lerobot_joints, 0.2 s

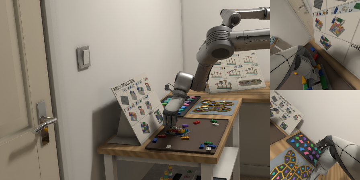R joints 35 103 -27 112 -92 58 -149, 526 -422 296, 0 0 -100, 100 0 0, 104, tips 9 -10 133, 25 112 135, 7 113 135, -11 113 131. L joints 90 23 -112 82 76 -79 156, 712 86 29, 6 -8 -100, -32 -95 5, 1, tips 17 -37 123, 19 -63 124, 7 -47 73, -11 -44 65. Torso joints 720. Camera 469 1637 528, 24 -95 -19, -97 -23 -6
{"right_j1.pos": 34.5, "right_j2.pos": 103.0, "right_j3.pos": -26.5, "right_j4.pos": 112.2, "right_j5.pos": -92.5, "right_j6.pos": 58.5, "right_j7.pos": -149.4, "right_grip.pos": 100, "right_thumb_x.pos": 8.8, "right_thumb_y.pos": -10.0, "right_thumb_z.pos": 133.1, "right_index_x.pos": 24.9, "right_index_y.pos": 112.3, "right_index_z.pos": 134.9, "right_middle_x.pos": 6.5, "right_middle_y.pos": 112.7, "right_middle_z.pos": 135.3, "right_ring_x.pos": -11.4, "right_ring_y.pos": 113.1, "right_ring_z.pos": 131.3, "left_j1.pos": 90.2, "left_j2.pos": 22.7, "left_j3.pos": -112.4, "left_j4.pos": 81.7, "left_j5.pos": 75.9, "left_j6.pos": -78.7, "left_j7.pos": 155.9, "left_grip.pos": 1, "left_thumb_x.pos": 17.5, "left_thumb_y.pos": -37.5, "left_thumb_z.pos": 122.6, "left_index_x.pos": 18.7, "left_index_y.pos": -63.1, "left_index_z.pos": 123.9, "left_middle_x.pos": 7.3, "left_middle_y.pos": -47.1, "left_middle_z.pos": 73.4, "left_ring_x.pos": -10.7, "left_ring_y.pos": -44.3, "left_ring_z.pos": 65.2, "t1.pos": 720.2}

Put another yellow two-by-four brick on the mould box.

{"right_j1.pos": 34.6, "right_j2.pos": 102.9, "right_j3.pos": -26.6, "right_j4.pos": 112.2, "right_j5.pos": -92.6, "right_j6.pos": 58.6, "right_j7.pos": -149.4, "right_grip.pos": 100, "right_thumb_x.pos": 8.8, "right_thumb_y.pos": -9.9, "right_thumb_z.pos": 133.1, "right_index_x.pos": 24.9, "right_index_y.pos": 112.2, "right_index_z.pos": 134.9, "right_middle_x.pos": 6.5, "right_middle_y.pos": 112.7, "right_middle_z.pos": 135.4, "right_ring_x.pos": -11.4, "right_ring_y.pos": 113.0, "right_ring_z.pos": 131.4, "left_j1.pos": 90.0, "left_j2.pos": 22.5, "left_j3.pos": -112.5, "left_j4.pos": 81.7, "left_j5.pos": 75.8, "left_j6.pos": -78.6, "left_j7.pos": 156.2, "left_grip.pos": 1, "left_thumb_x.pos": 17.5, "left_thumb_y.pos": -40.6, "left_thumb_z.pos": 121.6, "left_index_x.pos": 18.8, "left_index_y.pos": -59.3, "left_index_z.pos": 122.1, "left_middle_x.pos": 7.2, "left_middle_y.pos": -47.2, "left_middle_z.pos": 73.6, "left_ring_x.pos": -10.7, "left_ring_y.pos": -44.3, "left_ring_z.pos": 65.3, "t1.pos": 720.2}
